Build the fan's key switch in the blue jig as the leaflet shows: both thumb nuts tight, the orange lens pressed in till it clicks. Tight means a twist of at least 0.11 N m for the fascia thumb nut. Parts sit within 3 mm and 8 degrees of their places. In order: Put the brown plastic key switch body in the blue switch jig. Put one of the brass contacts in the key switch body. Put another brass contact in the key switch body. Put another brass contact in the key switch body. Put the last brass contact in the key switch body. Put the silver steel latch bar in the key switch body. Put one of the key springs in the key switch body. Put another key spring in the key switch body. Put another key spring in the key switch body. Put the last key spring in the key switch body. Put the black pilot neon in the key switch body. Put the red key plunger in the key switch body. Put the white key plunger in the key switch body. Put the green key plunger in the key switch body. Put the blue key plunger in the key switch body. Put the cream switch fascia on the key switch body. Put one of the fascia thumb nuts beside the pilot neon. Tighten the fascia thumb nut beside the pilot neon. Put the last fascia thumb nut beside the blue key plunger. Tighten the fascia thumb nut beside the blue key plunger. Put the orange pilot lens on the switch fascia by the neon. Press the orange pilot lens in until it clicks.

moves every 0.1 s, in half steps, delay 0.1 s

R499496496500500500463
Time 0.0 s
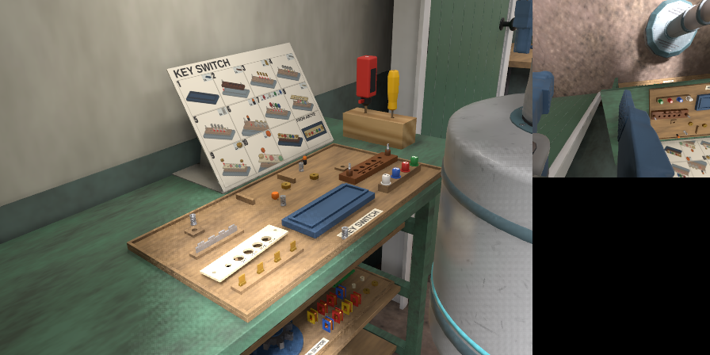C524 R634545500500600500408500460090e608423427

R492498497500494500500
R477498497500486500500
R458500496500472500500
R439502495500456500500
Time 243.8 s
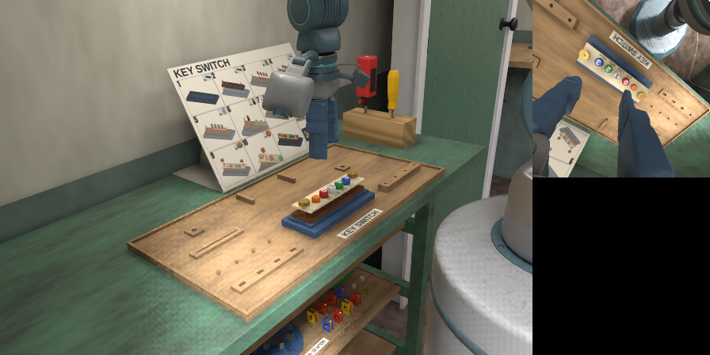C524 R520577448500600499461499408060e557441397

R501496501
hold
hold
hold
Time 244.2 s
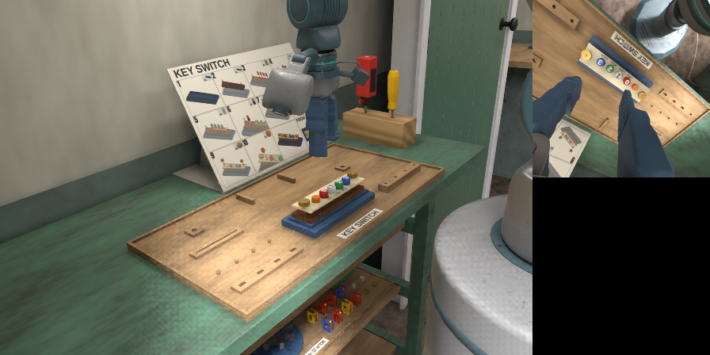C524 R520577448500600499461499408060e557441397

hold
hold
hold
hold
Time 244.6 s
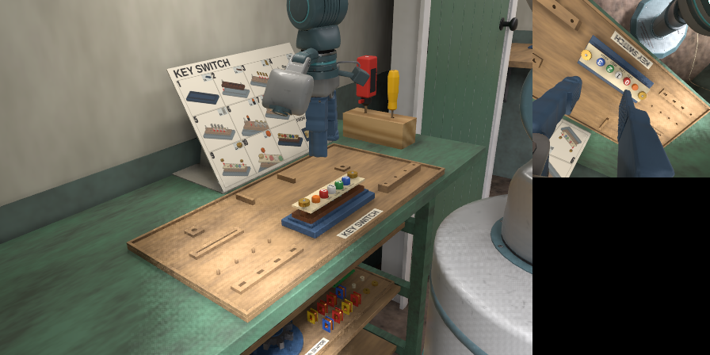C524 R520577448500600500461500408060e557441397

done
